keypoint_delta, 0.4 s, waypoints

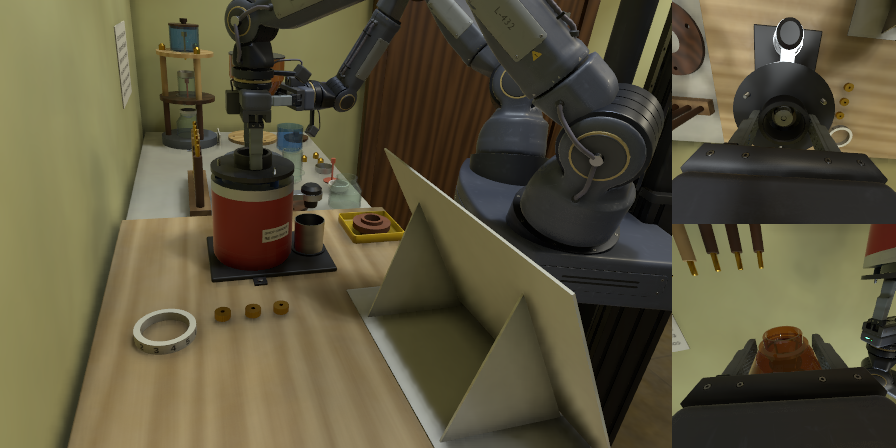R -164 208 1091, -85 0 -53, 53 0 -85, 79. L -130 262 825, 0 100 0, 28 0 -96, 67. Base. Camera 470, 3 42 91, 100 -7 0

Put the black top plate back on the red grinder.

R500500500502499495498499503 L501501500502501485494501512 B500500500
